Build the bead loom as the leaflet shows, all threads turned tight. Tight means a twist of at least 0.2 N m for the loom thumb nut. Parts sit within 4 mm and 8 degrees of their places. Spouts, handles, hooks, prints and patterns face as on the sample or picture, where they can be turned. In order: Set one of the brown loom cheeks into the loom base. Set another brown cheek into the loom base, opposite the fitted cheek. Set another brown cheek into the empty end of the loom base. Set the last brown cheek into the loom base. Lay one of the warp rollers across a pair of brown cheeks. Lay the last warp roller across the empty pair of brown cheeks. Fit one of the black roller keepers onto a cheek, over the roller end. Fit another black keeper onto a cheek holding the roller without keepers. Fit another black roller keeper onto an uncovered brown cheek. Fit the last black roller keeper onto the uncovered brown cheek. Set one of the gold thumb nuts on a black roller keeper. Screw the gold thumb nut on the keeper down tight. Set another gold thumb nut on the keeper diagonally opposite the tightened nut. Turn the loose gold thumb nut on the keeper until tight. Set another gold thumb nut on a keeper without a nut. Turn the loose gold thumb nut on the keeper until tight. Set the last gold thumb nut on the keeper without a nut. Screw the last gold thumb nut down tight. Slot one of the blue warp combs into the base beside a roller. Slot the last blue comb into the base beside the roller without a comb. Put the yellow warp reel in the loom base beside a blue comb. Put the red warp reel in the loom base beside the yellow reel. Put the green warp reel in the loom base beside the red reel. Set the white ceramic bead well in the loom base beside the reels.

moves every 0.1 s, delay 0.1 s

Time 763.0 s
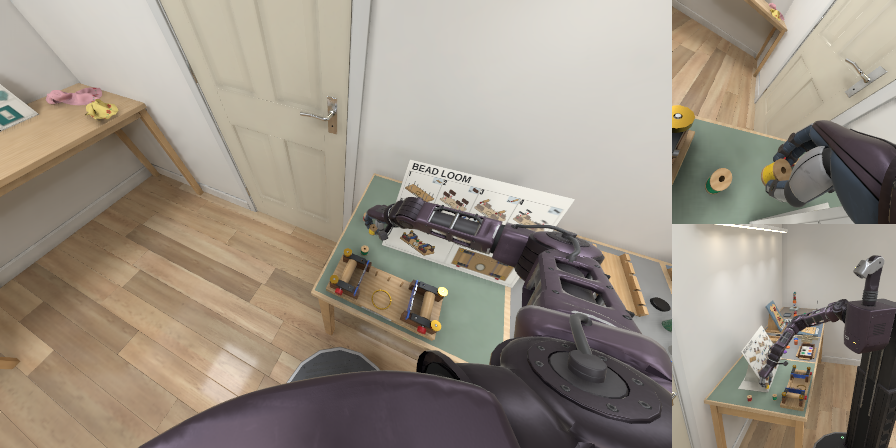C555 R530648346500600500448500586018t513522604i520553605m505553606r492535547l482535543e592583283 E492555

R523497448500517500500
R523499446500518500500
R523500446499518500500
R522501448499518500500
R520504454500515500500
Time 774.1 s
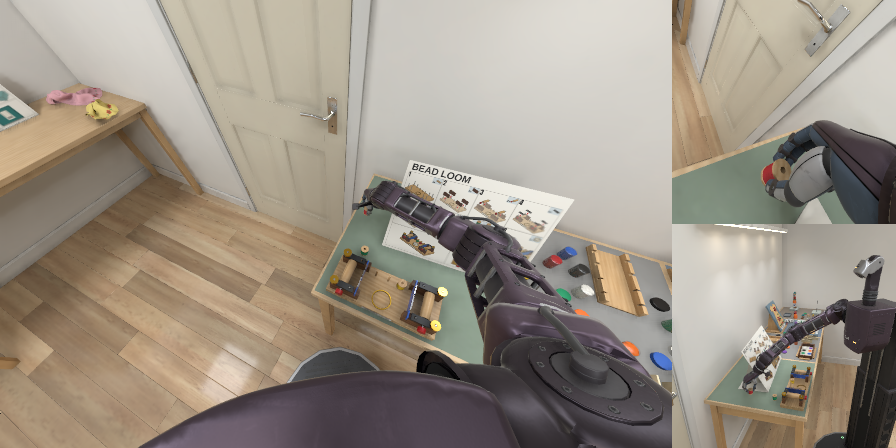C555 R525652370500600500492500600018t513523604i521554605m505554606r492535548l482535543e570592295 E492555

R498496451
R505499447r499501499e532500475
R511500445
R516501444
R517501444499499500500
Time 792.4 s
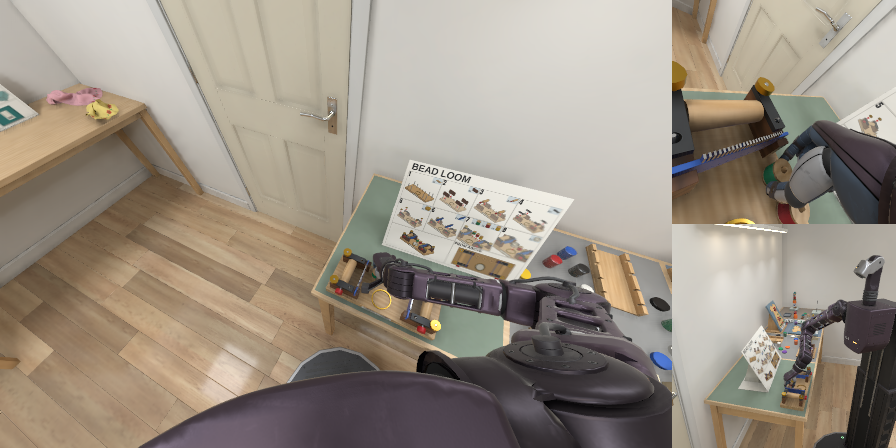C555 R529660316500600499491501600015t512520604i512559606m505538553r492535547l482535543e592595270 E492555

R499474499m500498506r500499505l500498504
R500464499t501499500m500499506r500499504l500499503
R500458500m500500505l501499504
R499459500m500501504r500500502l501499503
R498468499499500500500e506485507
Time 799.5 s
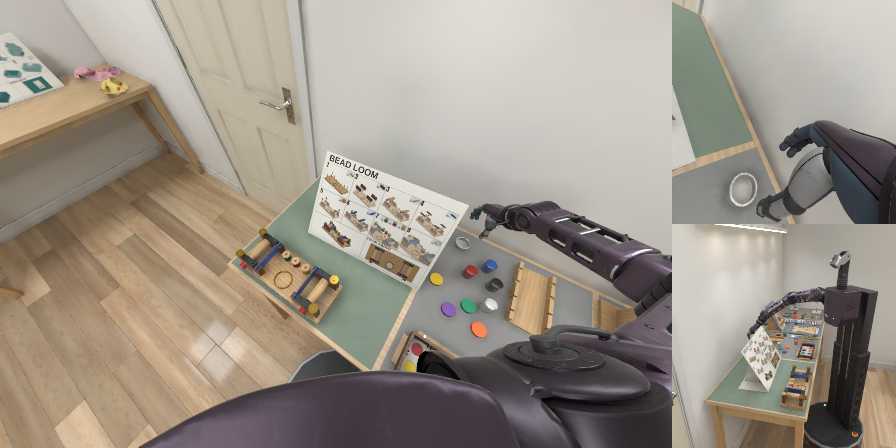C555 R609646347500600500507500600059t512503605i520576606m505575605r492534555l482533550e607571264 E492555

R498536499
R499528499
R498519499
R499509499
hold
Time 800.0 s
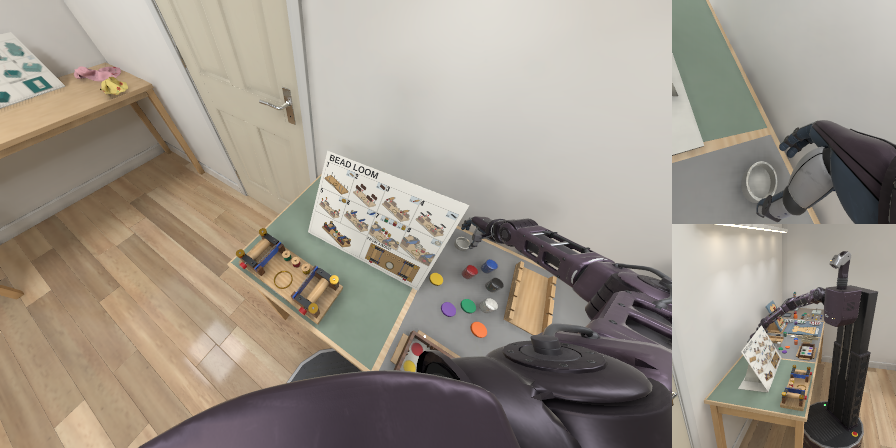C555 R609659346500600500507500600059t512503605i520576606m505575605r492534555l482533550e603580267 E492555

hold
R498499500
hold
R498500500
R499503499
R499508499
R498514499
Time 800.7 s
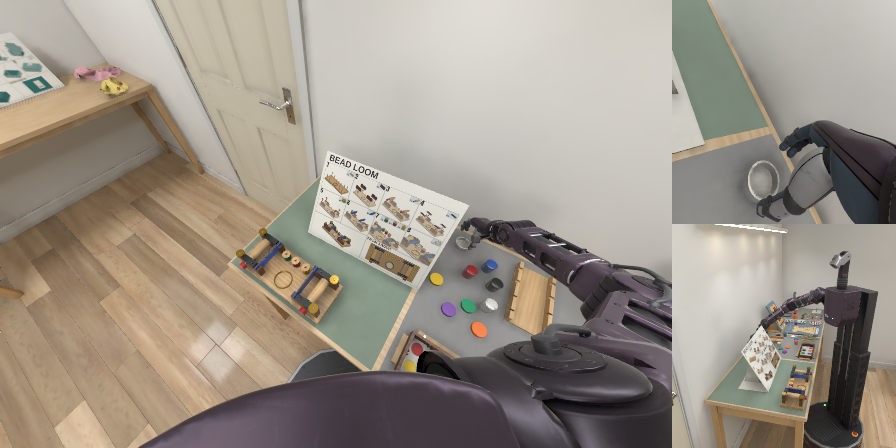C555 R609661347500600500507500600059t512503605i520576606m505575605r492534555l482533550e602581268 E492555

R498517500
R498517500
R499513499
R499508499
R499504499
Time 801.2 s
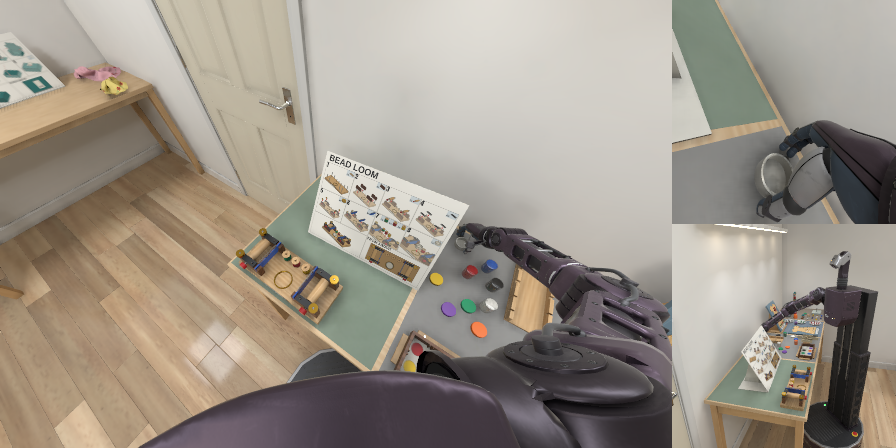C555 R609668346500600500507500600059t512503605i520576606m505575605r492534555l482533550e598586269 E492555

hold
hold
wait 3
R498498499
hold
hold
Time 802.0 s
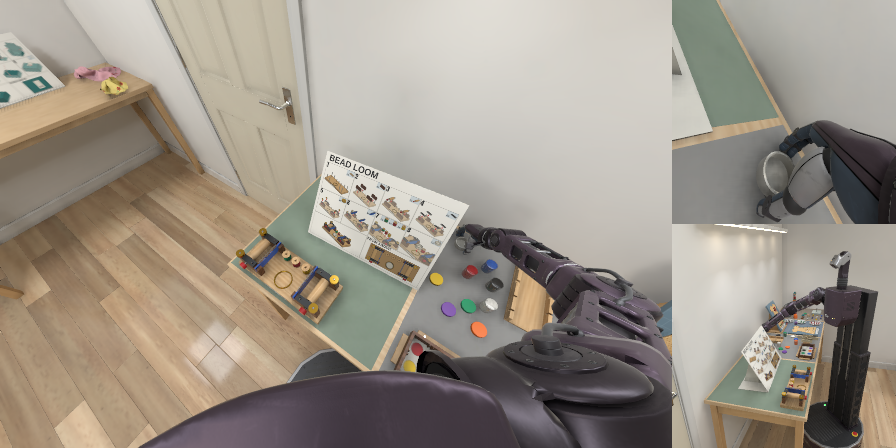C555 R609668347500600500507500600059t512503605i520576606m505575605r492534555l482533550e598586270 E492555

hold
Rt500503500i500496500m500495500
hold
Ri500496500m500495500
Rt500503500i500496500m500495500
Rt500503500i500496500m500495500
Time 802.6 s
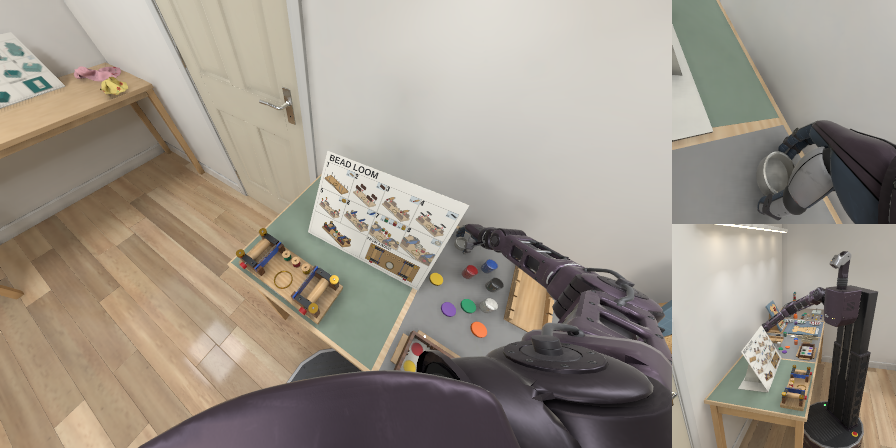C555 R609668347500600500507500600052t513506605i520572606m505570605r492534555l482533550e598586270 E492555

Ri500496500m500495500
Rt500503500i500496500m500495500
Rt500503500i500495500m500495500
Rt500499500i500495500m500500499
Ri500494500m500501500
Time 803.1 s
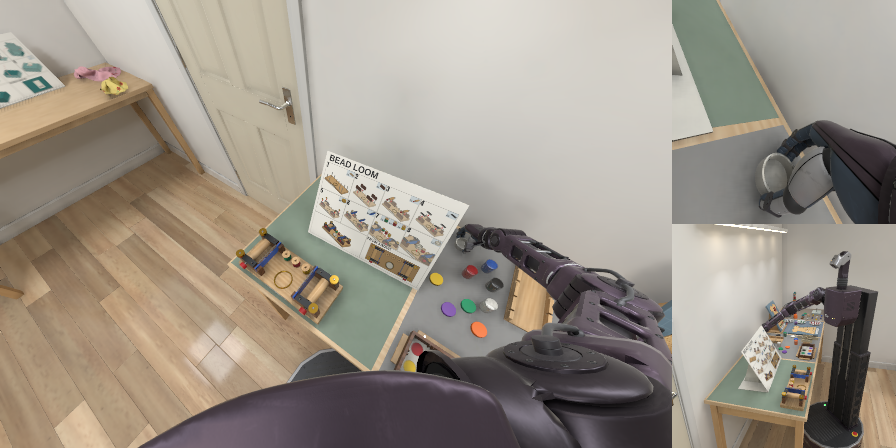C555 R609668347500600500507500600044t513508605i520565606m505564606r492534555l482533550e598586270 E492555

Ri500499500m500499500
Rt500506500i500498500m500496500l500500499
Rt501512499i499497499m500494499r500500498l500500498
Rt501514499i499495499m500494498l501500498
Rr500500497l501500498
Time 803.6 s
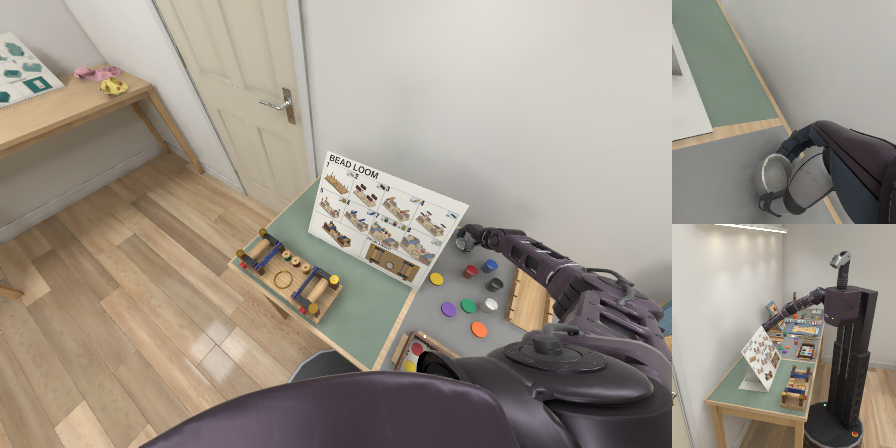C555 R609668347500600500507500600042t513509605i520563605m505563605r492534554l482533549e598586270 E492555

Rt500513499i500492499m500492498l501501498
Rr500500498
Rr500500498l500500498
hold
Ri499494499r500500498l500500498
R499496499
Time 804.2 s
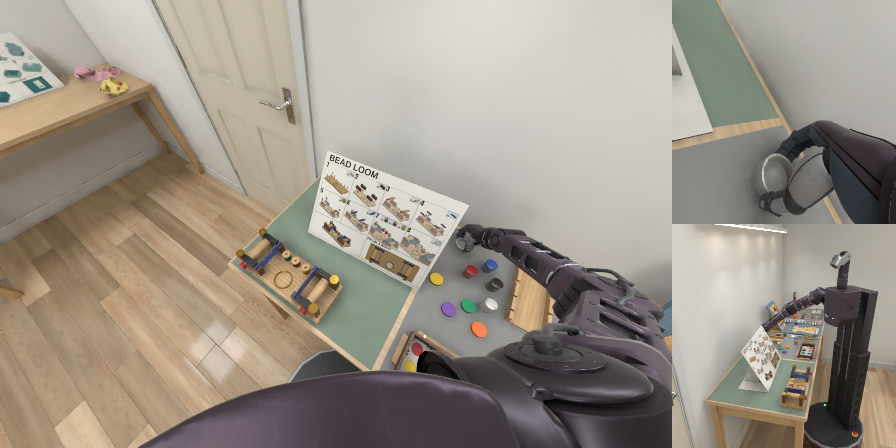C555 R609668347500600500507500600041t513508605i521562606m505563605r492534551l482533546e598586270 E492555

R499491499r500500498l500500498
R499483499
R498476499
R498469499t501513499r499501499l500501499
R498465499
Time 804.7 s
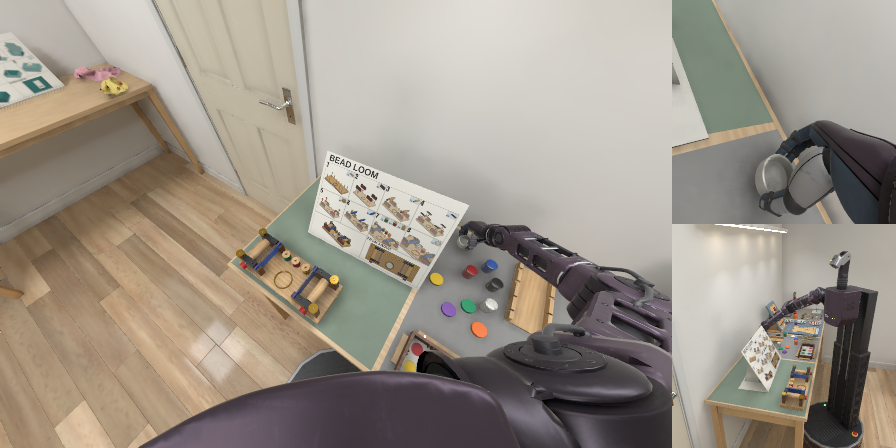C555 R609661347500600500507500600041t513508605i520561606m505563605r492534548l482533544e602580267 E492555

R498463499
R498464498
R494468493t501514499r500501499l500501499
R489474486
R482483475
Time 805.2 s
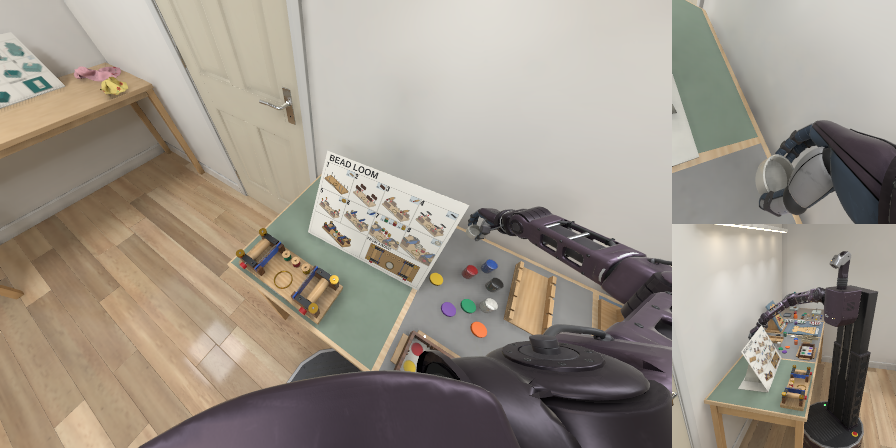C555 R608644345500600500508500600041t513509605i520561606m505563605r491535547l482535543e609567262 E492555

R476490464
R469495456
R466498453
R465500451
R465500450
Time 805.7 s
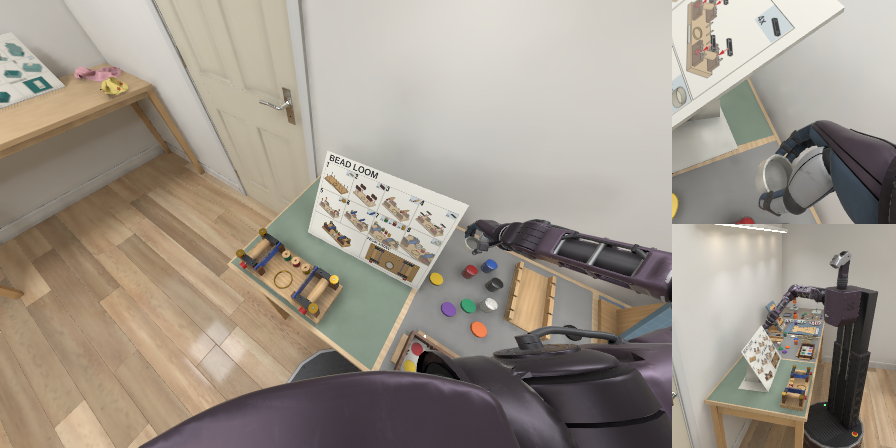C555 R595641326501600500507500600041t513509605i520562606m505563605r491535547l482535542e613551256 E492555

R465500451
R465500453
R462500460500498501500
R458500469499495501500
R452500483499492501500
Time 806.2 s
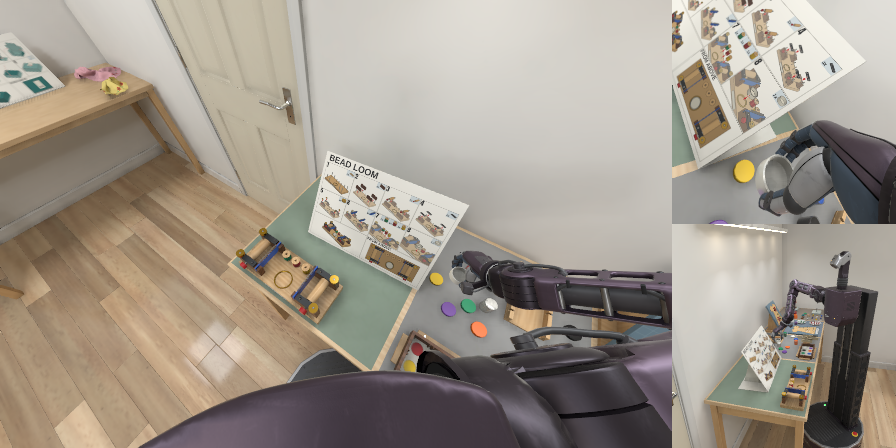C555 R577641304500600501506499600041t513509605i520562606m505563605r491535547l482535542e613548255 E492555

R446500494499489500500
R443500502500487500500
R442500506500486500500
R441500507500485500500e486550512
R441500507500485500500
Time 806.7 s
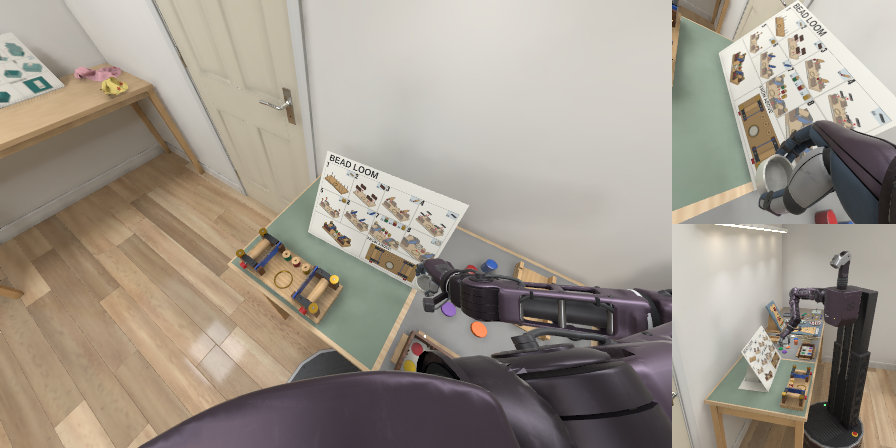C555 R550641302500600500486500599041t513509605i520562606m505563605r491535547l482535542e610570257 E492555

R440499507500485501500
R440500506500485501500
R440500506500485500500
R441500507500486500500
R441499507500486500500
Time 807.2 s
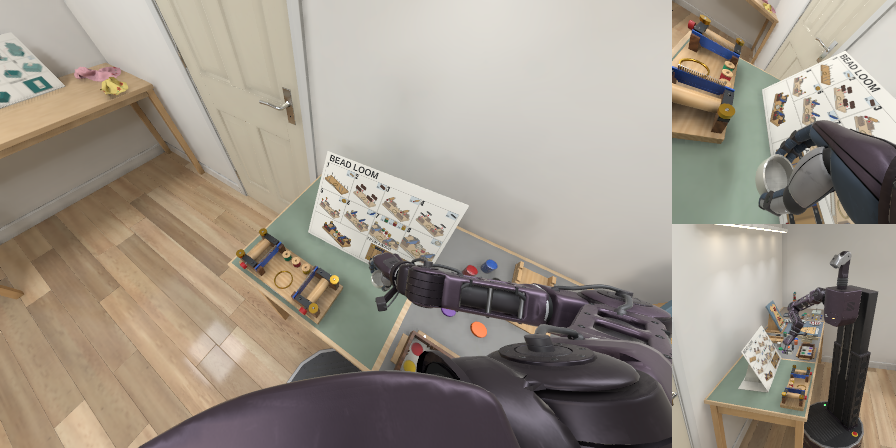C555 R521641305500600500460500592041t513509605i520562606m505563605r491535547l482535542e594594268 E492555

R441499507500486500500e457527529
R441500506500485500500e455522530
R441500506500485500500e454517528
R441500506500485500500e453514526
R441499506500486501500e452509524
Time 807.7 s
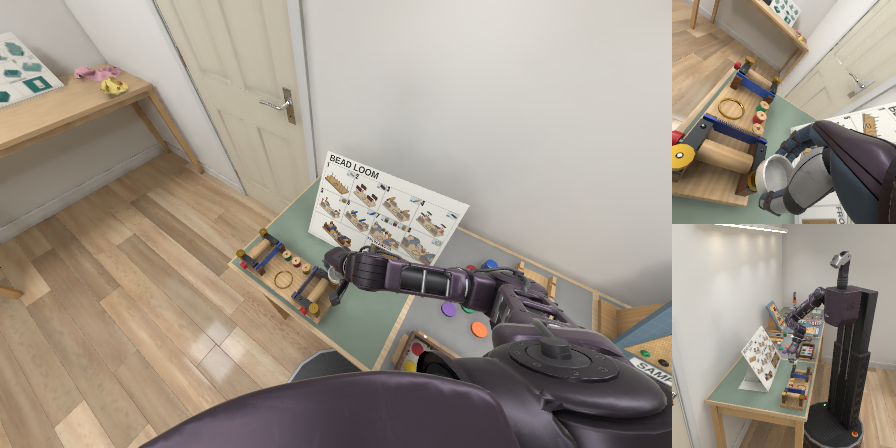C555 R492641308500600500439501579041t513509605i520562606m505563605r491535547l482535542e570605282 E492555

R442499506500486501500e452505522
R442499505501486501500t500514499r500501500e452502521
R447503505501487500500e455500517
R453508504500488500500
R466516503500492501500
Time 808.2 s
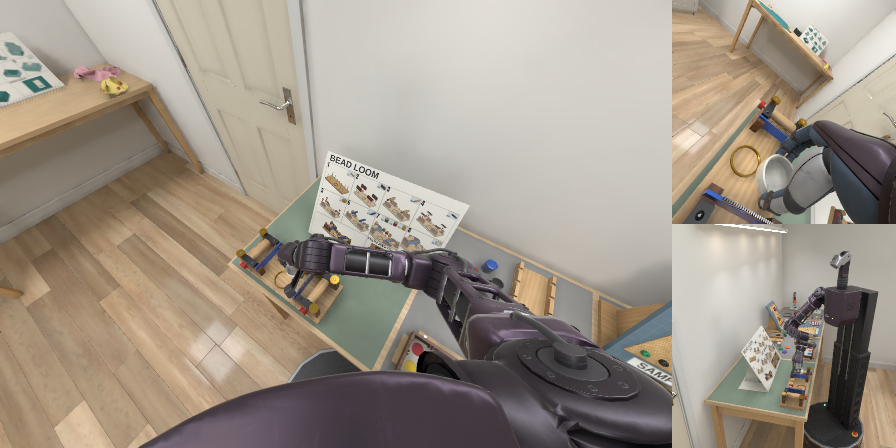C555 R464642311500600500422500562041t513509605i520562606m505563605r492536547l482535542e548606292 E492555

R478525502500495501500
R490531500
R497532500500499500500
R500526499
R500518499
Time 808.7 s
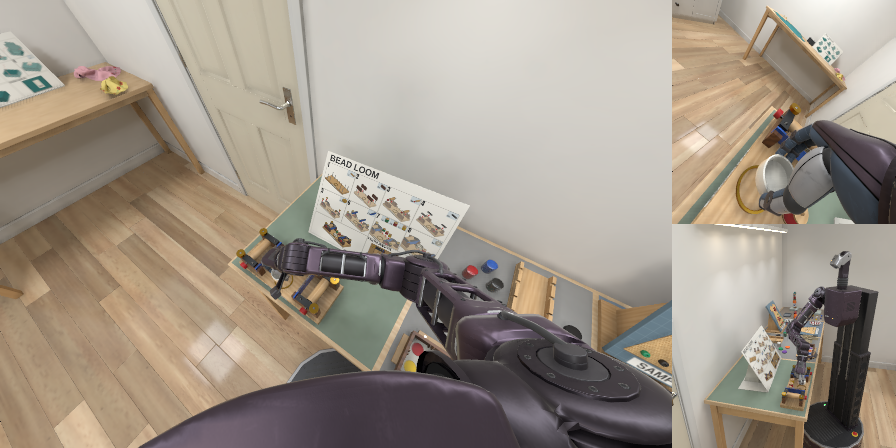C555 R456655312500600499418500557041t513509605i520562606m505563605r492536547l482535542e542609289 E492555

R500509499
hold
hold
R500500500
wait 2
R500501500501500500500
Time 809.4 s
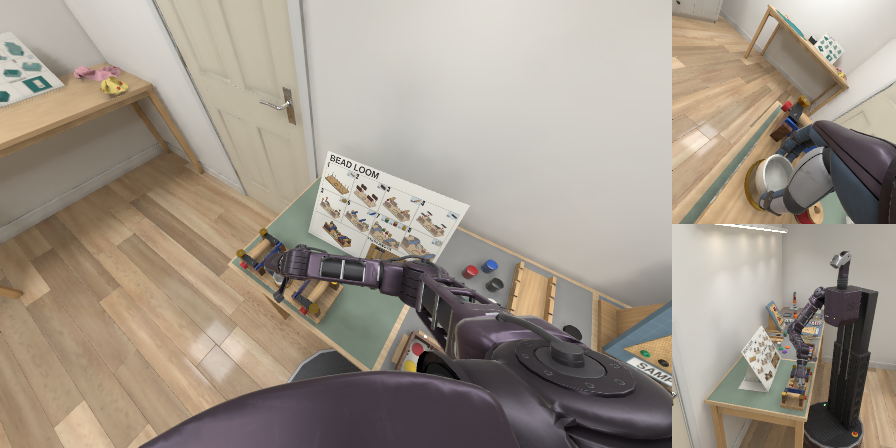C555 R456658312500600500418500557041t513509605i520562606m505563605r492536547l482535542e542610288 E492555

R500502500
R500504500
R499505500
R499505500
R499504499
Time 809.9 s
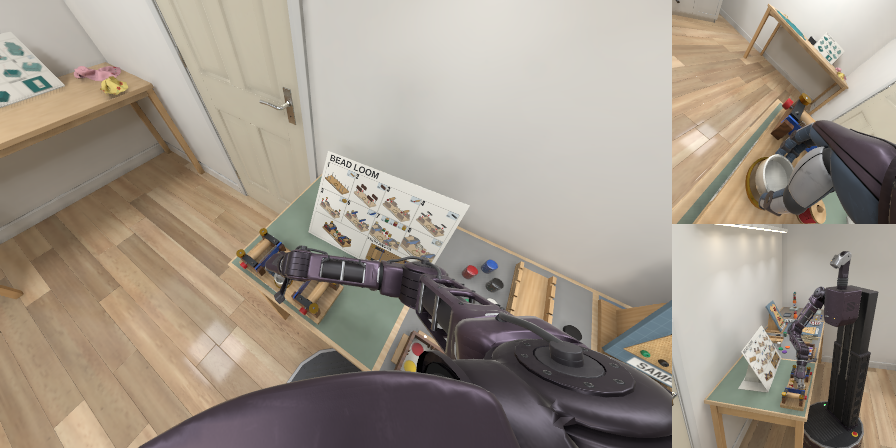C555 R456660313500600500418500557041t513509605i520562606m505563605r492536547l482535542e542610287 E492555

R499504499
R499504499
R500503500
R500502500
R500502500
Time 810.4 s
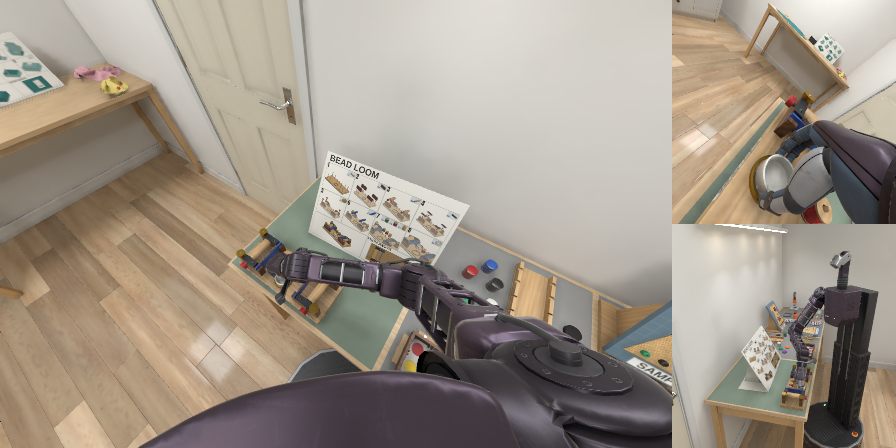C555 R456662313500600500418500557041t513509605i520562606m505563605r492536547l482535542e542611287 E492555

R499503499
hold
R499502499
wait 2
R499501499t500511499i499495499m500495499
Rt500505500i500498500m500498500
R500500499t500499500i500501500m500501500
R500499499t500497500i500503500m500503500
R500496500t500496500i500505500m500505500
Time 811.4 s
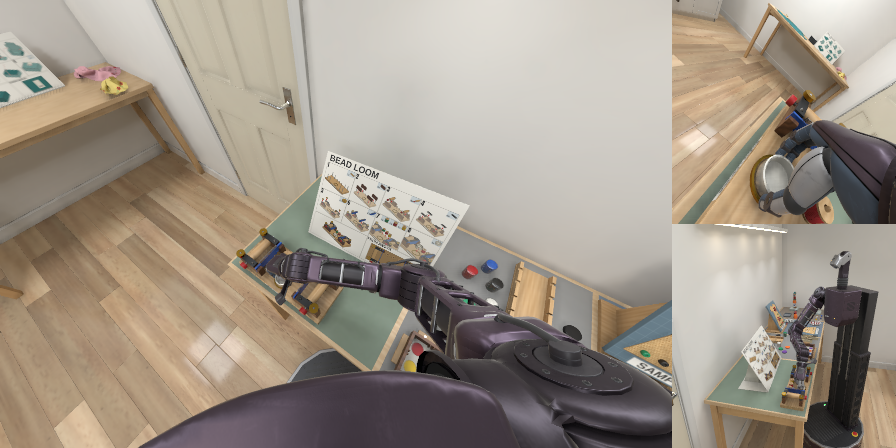C555 R456663313500600501418499557043t513507605i520562606m505564605r492536547l482535542e542611286 E492555

R499491499t500491500i500513500m500512500r500499503l500499503
R497483497t500496500i500511500m500510500
R494477493t500500499m500506500r500499506l501498505
R489472485r500499504l500499502e493496506
R483470477r500500503l500500501
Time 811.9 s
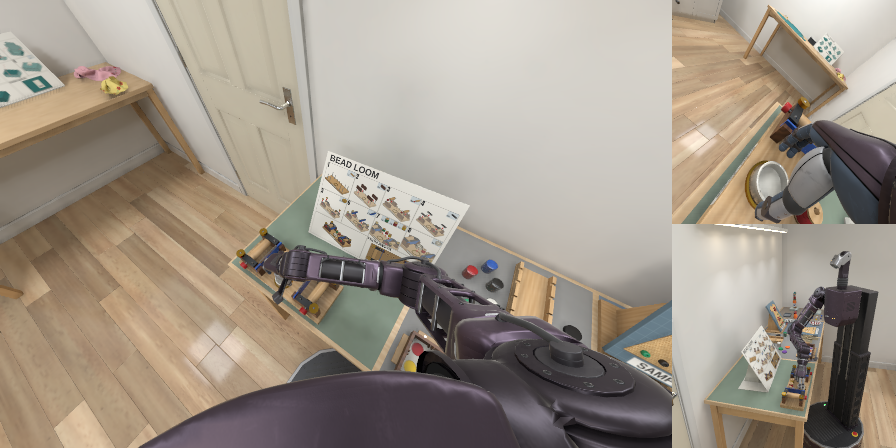C555 R455655311500600500418499557060t513502605i520575606m505575605r492535552l482533546e541610288 E492555

R478469468t500501500r500500502l500500501
R474469463e473497502
R472469460r500500502e469488511
R472469461l500500501e465477521
R474472463r500499501l500500501e461458534
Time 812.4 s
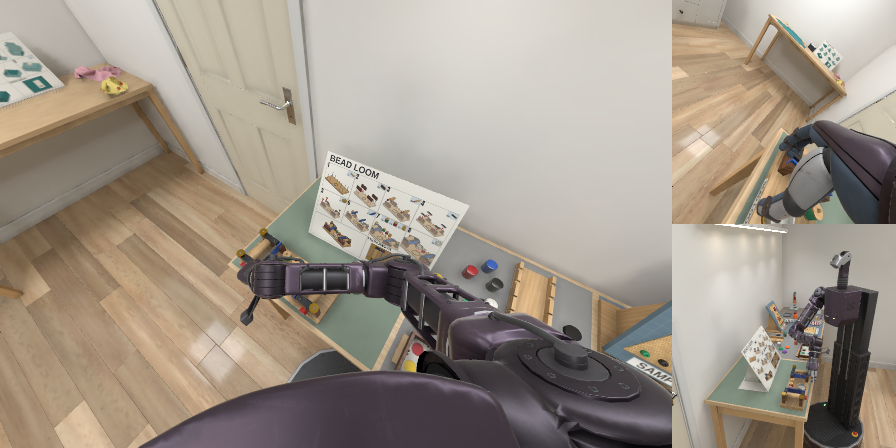C555 R444640294500600501418499557059t513504604i520575606m505575605r492534555l482533548e528606292 E492555

R478476468l500500501e459444538
R485484478l501500501e467451528
R491489486e477467515
R496494492e488484506
R498497497500500500500l500500501
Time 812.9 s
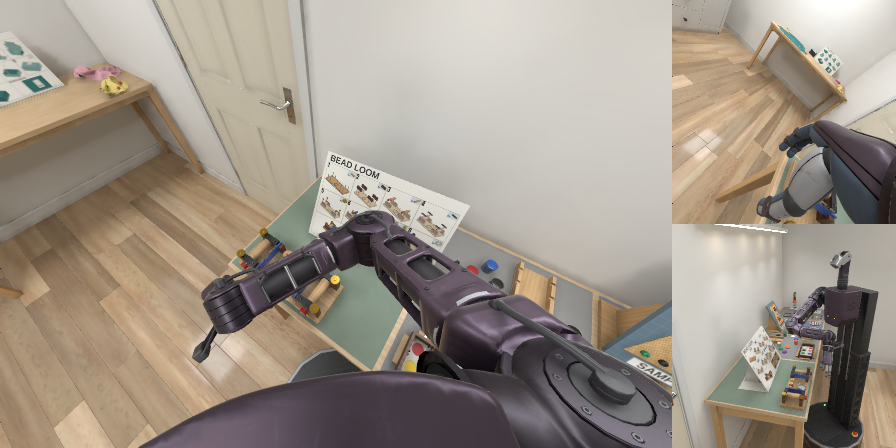C555 R436631282500600501418499557059t513504604i520575606m505575605r492533555l482533549e514586304 E492555

hold
R500500500
hold
hold
hold
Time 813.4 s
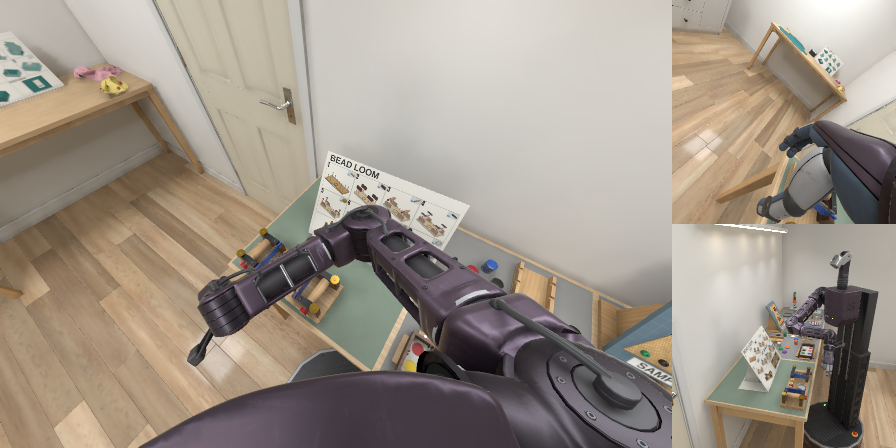C555 R435630282500600501418499557059t513504604i520575606m505575605r492533555l482533550e514586304 E492555

hold
hold
hold
hold
hold
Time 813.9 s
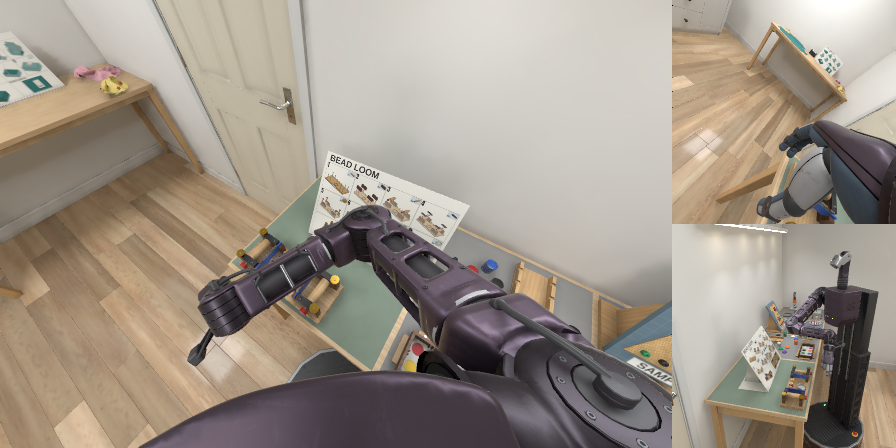C555 R435630282500600501418499557059t513504604i520575606m505575605r492533555l482533550e514586304 E492555

done
